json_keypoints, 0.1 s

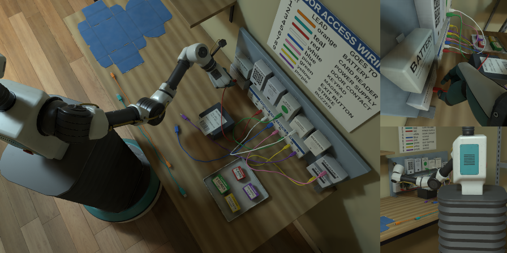R 512 -565 81, 42 -36 -83, -72 -69 -7, 7, tips 14 32 123, 16 63 126, 7 44 64, -10 42 57, -22 42 51. Base. Camera -153 -658 1216, 32 16 -93, 33 -94 -5
{"arm": {"points": [462.3, -521.9, 181.4, 522.2, -555.8, 82.3, 502.7, -574.3, 80.5], "thumb": [14.0, 31.9, 123.3], "index": [15.8, 63.1, 125.8], "middle": [6.7, 44.5, 64.4], "ring": [-9.8, 42.4, 56.9], "little": [-22.5, 42.0, 51.4]}, "base": [0.0, 0.0, 0.000]}

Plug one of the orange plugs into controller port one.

{"arm": {"points": [441.0, -522.8, 218.2, 497.8, -542.2, 113.2, 478.6, -565.5, 111.5], "thumb": [15.0, 29.0, 124.3], "index": [15.8, 64.1, 125.8], "middle": [6.7, 44.1, 69.9], "ring": [-9.9, 40.5, 61.1], "little": [-21.4, 40.1, 55.0]}, "base": [0.2, -0.1, 0.000]}
